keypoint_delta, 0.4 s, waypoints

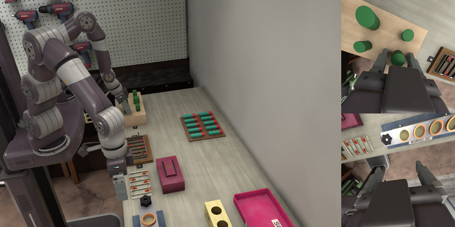R -183 619 633, 0 100 0, 18 0 -98, 94. L -274 758 1328, 29 95 11, 38 0 -93, 57. Base. Camera 843, -3 52 86, 100 6 0

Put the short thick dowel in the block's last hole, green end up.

R500500500500500500500500500 L501473500499500500498500500
